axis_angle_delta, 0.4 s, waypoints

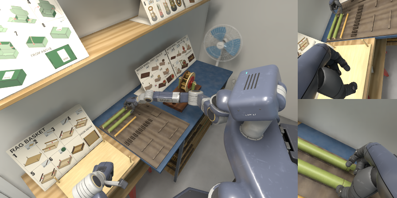R 661 -411 66, 28 16 -95, 91 -37 21, 28, tips 15 17 124, 15 76 125, 6 44 74, -10 40 67, -22 39 60. L 511 153 234, 0 0 -100, -27 96 0, 15, tips 15 -26 124, 15 -68 125, 6 -43 75, -10 -40 67, -21 -39 60. Base. Camera 251 405 990, 21 -71 -67, -96 -27 -2

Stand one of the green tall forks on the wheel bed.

right position: -0.1 -0.2 -3.7; thumb: 0.0 0.0 0.0; index: 0.0 0.0 0.0; middle: 0.0 0.0 -0.1; ring: 0.0 0.0 0.0; little: 0.0 0.0 0.0
left position: 0.0 0.0 0.0; gripper: 1.4; thumb: -0.1 0.0 -0.1; index: 0.0 0.0 0.0; middle: 0.0 0.0 0.0; ring: 0.0 0.0 0.0; little: 0.0 0.0 -0.1
base: 0.0 0.0 0.0
